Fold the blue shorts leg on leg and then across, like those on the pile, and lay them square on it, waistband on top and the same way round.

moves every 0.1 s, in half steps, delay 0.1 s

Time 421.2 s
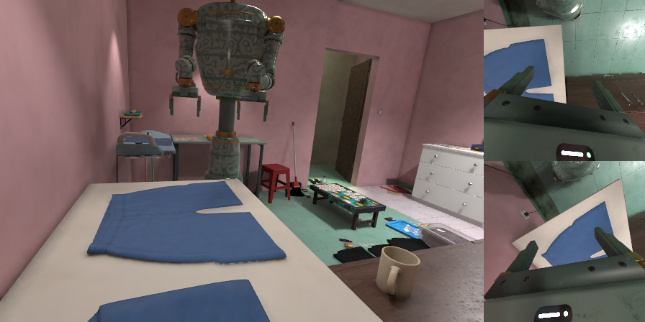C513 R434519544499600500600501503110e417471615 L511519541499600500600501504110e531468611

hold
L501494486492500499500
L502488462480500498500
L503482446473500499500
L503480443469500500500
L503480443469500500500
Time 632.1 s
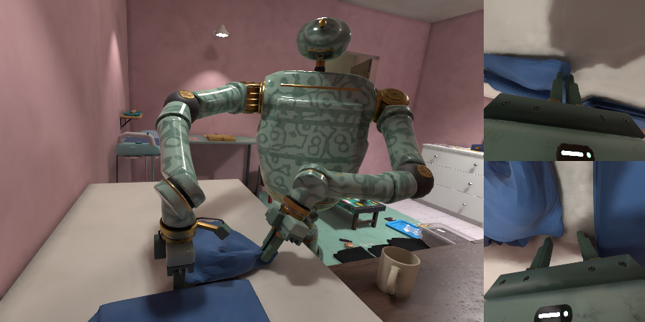C513 R472595364495599514531515406047e460506418 L518592388454588493532509406008e614542407

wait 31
R501488502498498504500
R505476503498498507500
R507468502497500505500
R507470505497500505500
R511478507495498507500
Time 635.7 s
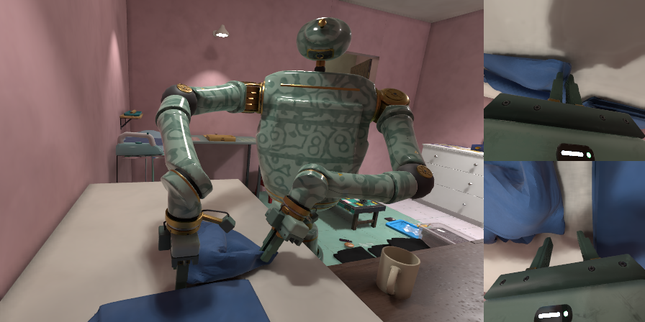C513 R473590364491599512532514406047e458501419 L518592388454588493532509406008e614542407

R519490510495498507500
R522494511495500507500 L501500502
R523494509495500507500
R523494509495498507500
R520498509497498505500
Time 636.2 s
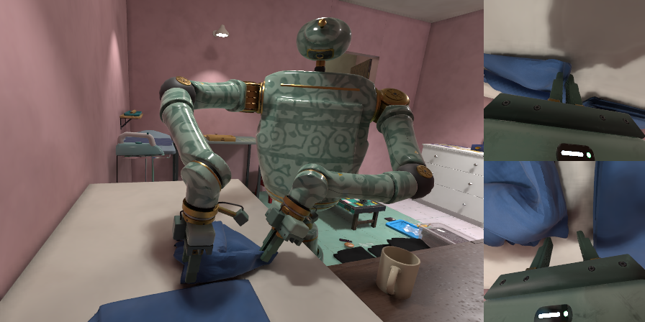C513 R478588367484599507532511406047e458498419 L518592388454588493532509406008e614542407

R512504506497500503500
R505514503498500501500
R503518503
R503518500
R503518500
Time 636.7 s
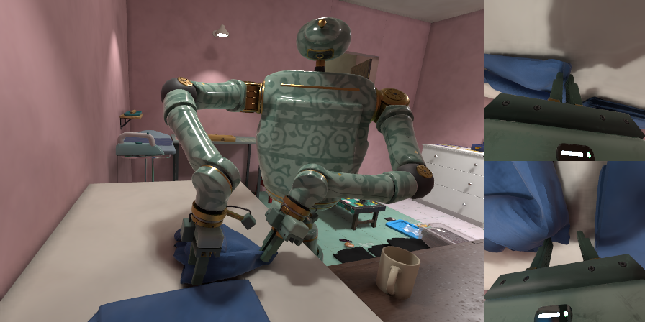C513 R480591368483598506532511406047e459499418 L518592388454588493532509406008e614542407

R501518502
R501510502
hold
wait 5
R501500502
R501502502
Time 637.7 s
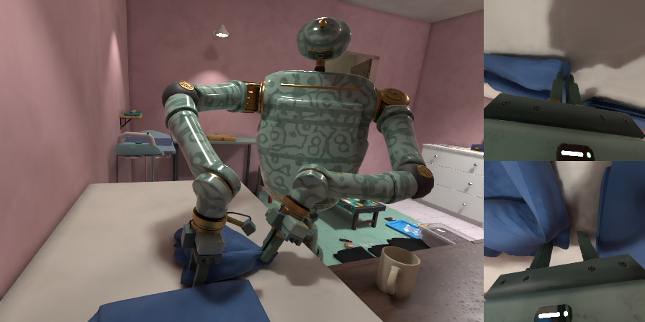C513 R481593368483598505532511406048e460501418 L518592388454588493532509406008e614542407

R500504500
R500506500
hold
R500504500
R500504500
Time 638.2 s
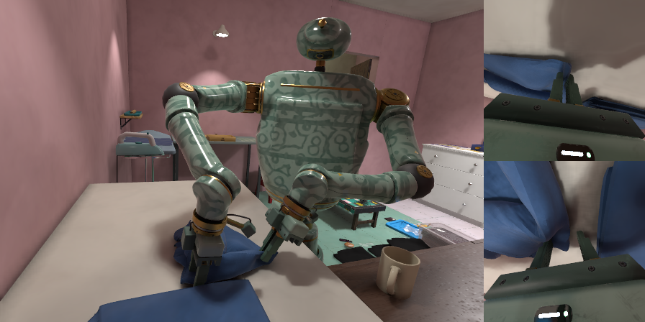C513 R481595368483598506532511406048e460502417 L518592388454588493532509406008e614542407

hold
hold
R500502500
R500504500
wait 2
L506500501
R500504503 L511498501498500501500
L517498502
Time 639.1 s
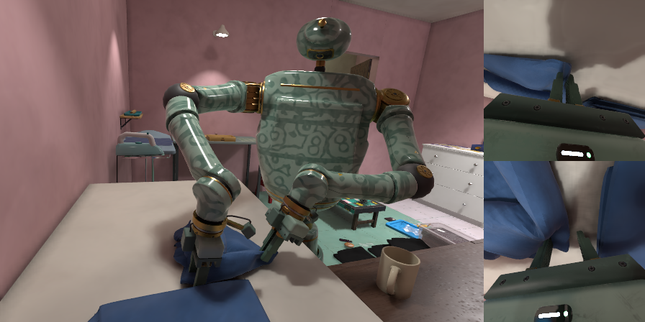C513 R481595368483598506532511406048e460502417 L518592388453588493532509406008e616542407

L517498502
L517498502
L514498501
L514498501
L514498501
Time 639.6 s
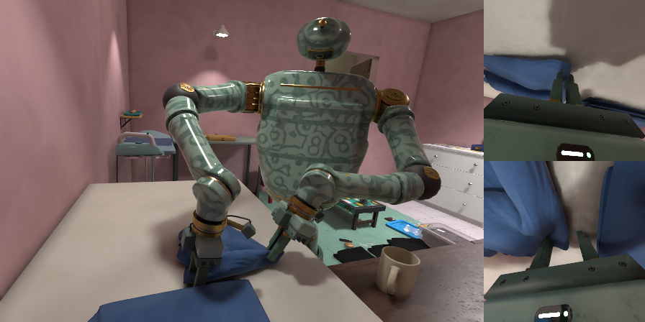C513 R481595368483598505532511406047e460502417 L522592389453588493532509406008e620543407

L510498502
R500506503
hold
R500504503
R500498500500500500500
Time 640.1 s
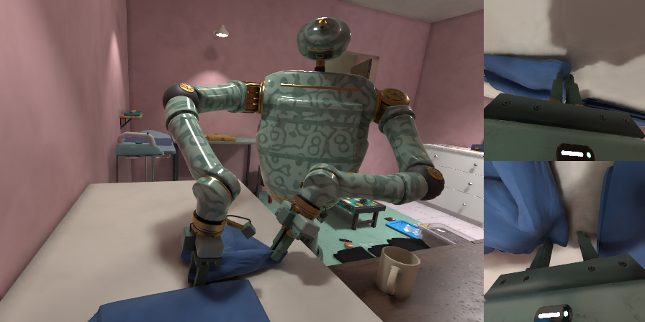C513 R481595368483598505532510406047e460502418 L524591389453588493532509406008e621543407

R500486500
R500472500503500500500
R501462502
R501460502
R508470504
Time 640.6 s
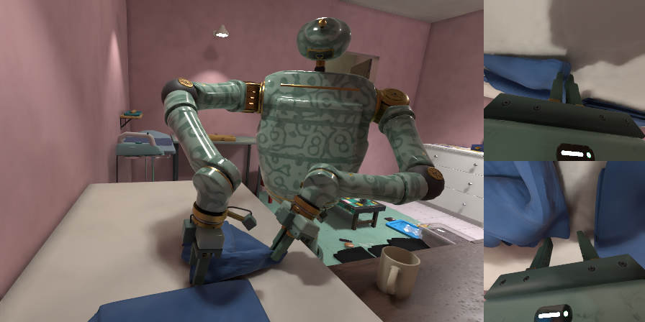C513 R481588367483598506532511406047e458498418 L524591389453588493532509406008e621543407

R518484509
R524490511
R524492511
R524492511
R524494511
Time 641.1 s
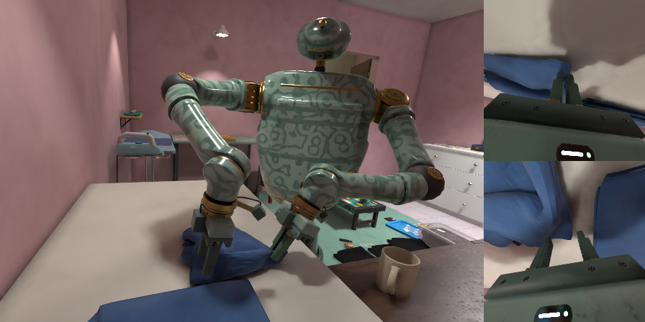C513 R486585370483598506532511406047e459495418 L524591389453588493532509406008e621543407

R516504507
R508518504
R504526502
R503526503
R503526503
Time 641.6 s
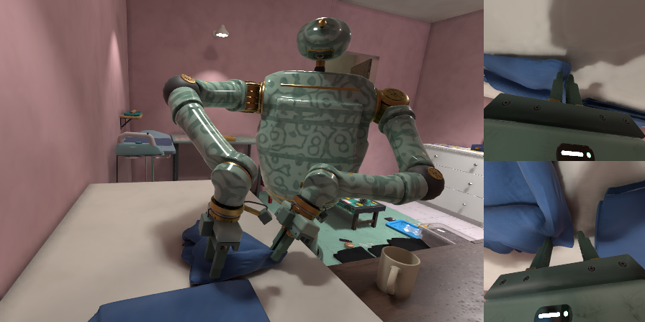C513 R489590371483598506532511406048e461498416 L524591389453588493532509406008e621543407

R501524502
R501516502
R501506502
hold
hold
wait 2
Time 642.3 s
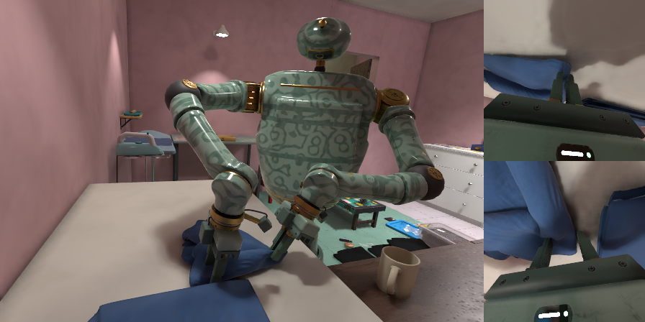C513 R489593371483598506532512406048e462500416 L524591389453588493532509406008e621543407

R501504502
hold
hold
hold
R500504500
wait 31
R498504501503500500500
R500506500510500502500
R500508500514500504500
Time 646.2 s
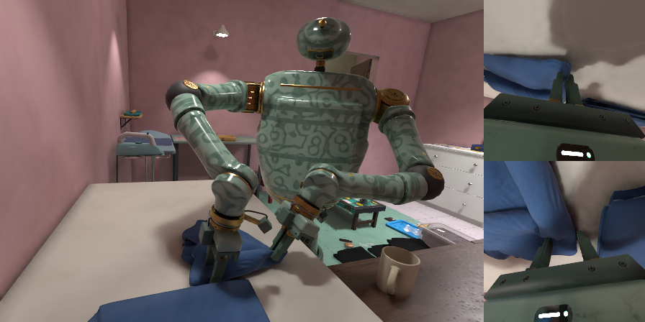C513 R489593371482598510532515406048e464501415 L524591389453588493532509406008e621543407

R500506500515502503500
R501504502513500503500
hold
hold
R500504500
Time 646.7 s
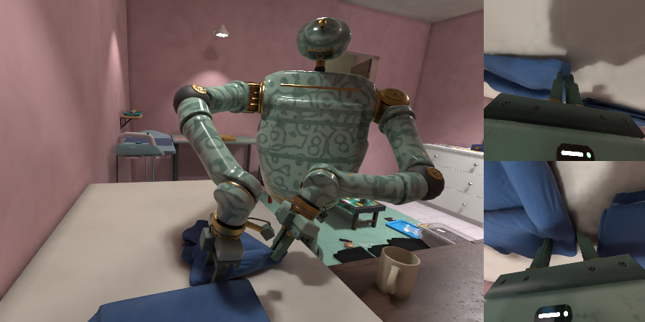C513 R489594371480596518531524408048e468503413 L524591389453588493532509406008e621543407

R500504503497500500495
hold
R499504506497500500495
R498502507496502498500
R497502505496502498493
R497502505
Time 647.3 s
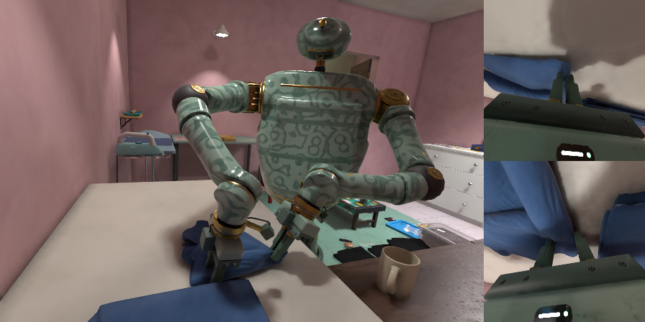C513 R489594372480597516531522407032e466502414 L524591389453588493532509406008e621543407

R498502507499498498496
R498502507496498498500
R497504505496500498494
R498504507
R497504505497500500495
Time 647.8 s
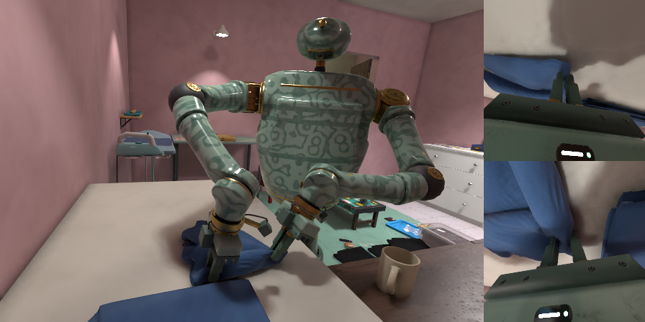C513 R489594373481597514531519407022e464501415 L524591389453588493532509406008e621543407

R497504505
R497504505497500500494
R496504508496500498500
R496504508496500498495
R498504507497500500500
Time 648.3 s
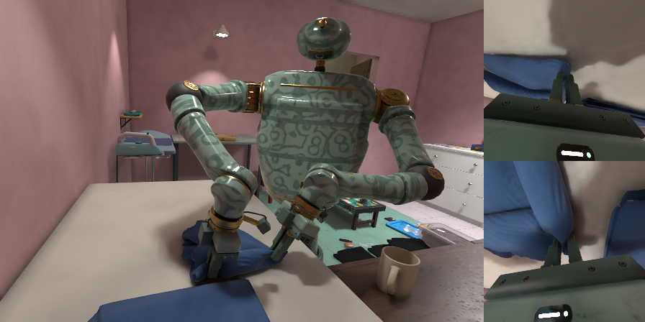C513 R488594374482598511532517407009e461500416 L524591389453588493532509406008e621543407

R498504507497500500497
R496504508
R496504508497500500500
R495504507
hold
